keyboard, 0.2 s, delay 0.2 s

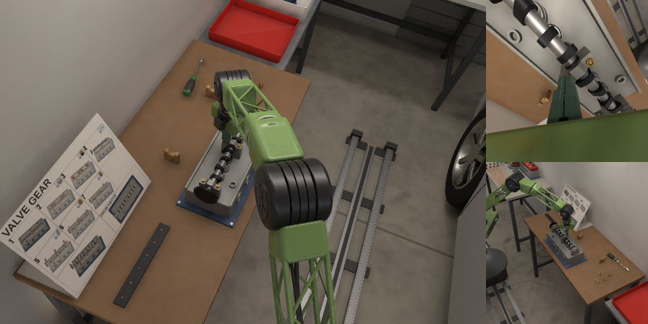R 59 1062 844, 0 100 0, 65 0 -76, 0. Base. Camera 1205, 9 81 58, 99 -11 0

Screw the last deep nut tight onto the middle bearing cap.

> a1 e17
